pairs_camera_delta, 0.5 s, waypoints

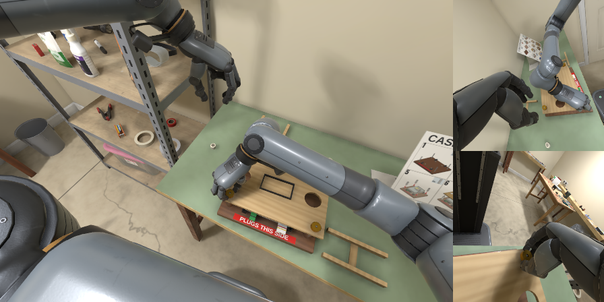R 10 125 612, 2 61 79, -89 37 -26, 17, tips 16 29 123, 25 64 124, 6 61 123, -13 41 62. L -26 -127 465, 0 60 80, -100 0 0, 32, tips 17 -22 123, 26 -71 125, 6 -71 125, -13 -40 66. Base. Camera 1494, 0 -60 -80

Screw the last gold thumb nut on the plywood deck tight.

R: position x=+0 y=+1 z=+1 rotation rx=+0.9 ry=+37.6 rz=+49.6 grip=-15 thumb thumb_x=+3 thumb_y=+18 thumb_z=-5 index index_x=-1 index_y=-9 index_z=-3 middle middle_x=+0 middle_y=-4 middle_z=-1 ring ring_x=+0 ring_y=+1 ring_z=-4 | L: position x=+0 y=+1 z=-1 rotation rx=+0.1 ry=+0.0 rz=+0.0 grip=-1 thumb thumb_x=+0 thumb_y=+1 thumb_z=+0 index index_x=+0 index_y=+0 index_z=+0 middle middle_x=+0 middle_y=+0 middle_z=+0 ring ring_x=+0 ring_y=+0 ring_z=+0 | base forward=+0 left=+0 turn_left=+0.0
